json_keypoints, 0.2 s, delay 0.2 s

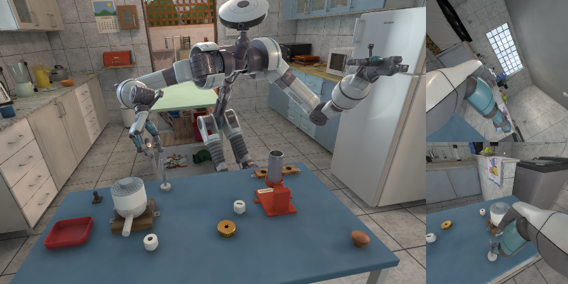R 374 -589 974, 44 28 -86, 52 -85 -1, 17, tips 21 32 154, 23 84 155, 9 54 93. L 737 105 1263, 1 -99 17, -100 -2 -8, 119, tips 21 14 152, 30 -130 154, 6 -130 154. Camera 1193 -757 1388, -80 42 -44, 49 87 -5
{"right": {"points": [322.1, -621.7, 1076.4, 364.9, -572.9, 973.8, 384.1, -604.2, 973.5], "thumb": [21.0, 31.7, 153.5], "index": [22.8, 83.8, 154.7], "middle": [8.9, 53.9, 93.3]}, "left": {"points": [736.3, 222.9, 1242.8, 667.8, 103.2, 1257.2, 806.3, 106.0, 1268.3], "thumb": [21.4, 13.5, 151.9], "index": [29.9, -129.6, 153.6], "middle": [5.8, -130.1, 154.5]}}

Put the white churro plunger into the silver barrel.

{"right": {"points": [319.7, -620.7, 1073.4, 361.9, -571.8, 970.6, 381.2, -603.2, 970.2], "thumb": [21.1, 33.3, 153.5], "index": [22.7, 84.2, 154.7], "middle": [8.8, 53.9, 93.4]}, "left": {"points": [737.0, 222.3, 1242.1, 668.6, 102.6, 1256.5, 807.1, 105.4, 1267.5], "thumb": [21.3, 13.5, 151.9], "index": [30.0, -129.5, 153.6]}}
